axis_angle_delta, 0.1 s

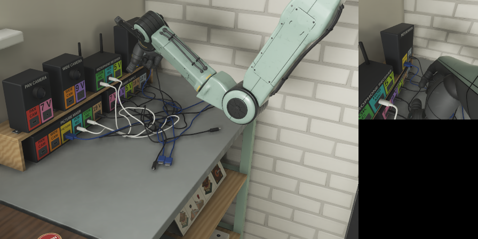R 686 -178 177, 49 -2 -87, -3 -100 0, 16, tips 22 32 129, 23 81 131, 8 53 89, -14 48 80. Base. Camera -47 1004 707, 39 -80 -46, -90 -45 2

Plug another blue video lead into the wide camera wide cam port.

position: -2.9 -3.5 0.0; rotation: -0.03 0.52 0.86 11.7; gripper: 1.7; thumb: 0.0 -0.1 0.0; index: 0.0 0.0 0.0; middle: 0.0 0.0 0.0; ring: 0.0 0.0 -0.1
base: 0.0 0.0 0.0
